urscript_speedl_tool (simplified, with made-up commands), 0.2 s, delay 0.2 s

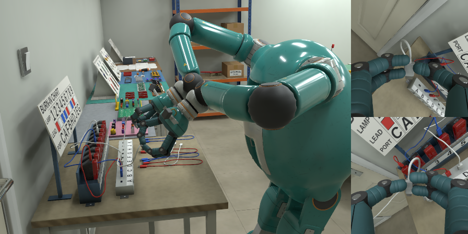R -153 355 1135, -85 51 -11, 21 53 82, 5, tips 0 -13 129, 12 8 129, -12 10 131. L -105 367 937, -78 60 -15, -55 -56 62, 7, tips 0 14 129, 12 -8 131, -12 -13 131. Base. Camera 587, -1 29 96, 100 4 0

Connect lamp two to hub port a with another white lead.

right: speedl(in_tool([0.022, 0.009, 0.159, 0.21, 0.88, -1.19]), a=5)
right: rq_move(255)
right: set_thumb([0.000, 0.000, 0.000])
right: set_index([0.000, 0.000, 0.000])
right: set_middle([0.000, 0.000, 0.000])
left: speedl(in_tool([-0.028, 0.018, 0.062, -0.26, 0.63, 1.14]), a=5)
left: rq_move(255)
left: set_thumb([0.000, 0.000, 0.000])
left: set_index([0.000, 0.000, 0.000])
left: set_middle([0.000, 0.000, 0.000])
set_base([0.000, 0.000, 0.00])
